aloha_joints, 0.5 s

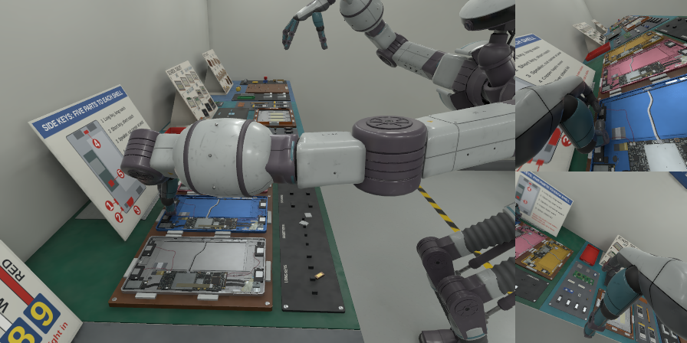R joints 141 75 -65 111 86 -95 35, 647 -418 360, 0 0 -100, 100 0 0, 119, tips 21 -14 152, 30 130 154, 6 130 155. L joints 122 30 -90 40 133 -67 -69, 995 230 7, 1 -16 -99, -36 92 -16, 8, tips 24 -38 132, 26 -80 135, 9 -54 93. Torso joints 272. Base. Camera 693 970 444, 9 -91 -41, -100 -10 -1
[2.134, 0.522, -1.568, 0.690, 2.318, -1.176, -1.201, 0.07, 0.024, -0.038, 0.132, 0.026, -0.080, 0.135, 0.009, -0.054, 0.093, 2.461, 1.300, -1.135, 1.940, 1.495, -1.660, 0.614, 1.00, 0.021, -0.014, 0.152, 0.030, 0.130, 0.154, 0.006, 0.130, 0.155, 0.272, 0.000, 0.000, 0.000]

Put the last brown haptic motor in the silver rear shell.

[2.175, 0.702, -1.598, 0.975, 2.289, -1.090, -1.037, 0.03, 0.024, -0.040, 0.133, 0.026, -0.076, 0.135, 0.009, -0.054, 0.091, 2.459, 1.301, -1.136, 1.942, 1.494, -1.658, 0.615, 1.00, 0.021, -0.014, 0.152, 0.030, 0.130, 0.154, 0.006, 0.130, 0.155, 0.274, 0.000, 0.000, -0.001]
